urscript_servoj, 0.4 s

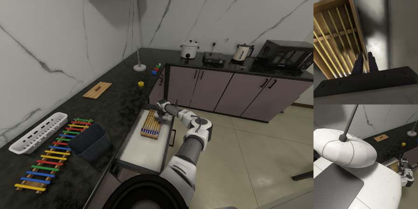R joints 56 78 -107 73 -97 70 49, 793 -191 730, 1 0 -100, -49 -87 0, 16. Torso joints 682. Base. Head -14 43. Camera 251 -20 1479, 71 -17 -68, -24 -97 0
servoj([0.9825, 1.3626, -1.8674, 1.2768, -1.6953, 1.2260, 0.8581])
rq_move(219)
set_torso([0.682])
set_base([0.000, 0.000, 0.0000])
set_head([-0.2394, 0.7488])

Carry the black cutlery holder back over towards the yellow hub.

servoj([0.9949, 1.3954, -1.8511, 1.3098, -1.6770, 1.2524, 0.8681])
set_base([0.000, 0.000, 0.0001])
